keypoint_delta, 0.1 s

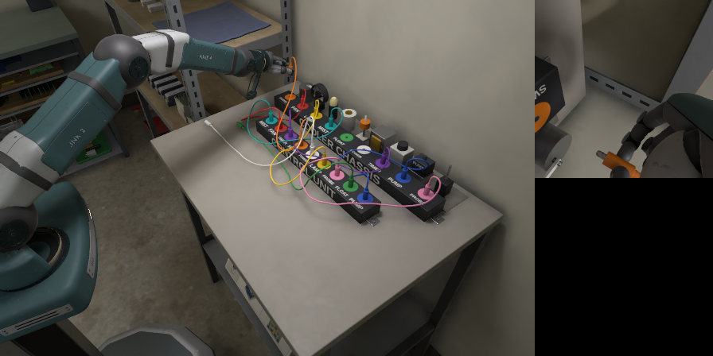R 37 558 1064, 88 42 23, -29 8 95, 0, tips 18 36 106, 20 56 109, 7 45 62. Base. Camera 1537, -5 69 72, 100 8 0

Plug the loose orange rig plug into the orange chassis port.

R500521499498501505501500496t502509495i500490494m500500500 B500500500
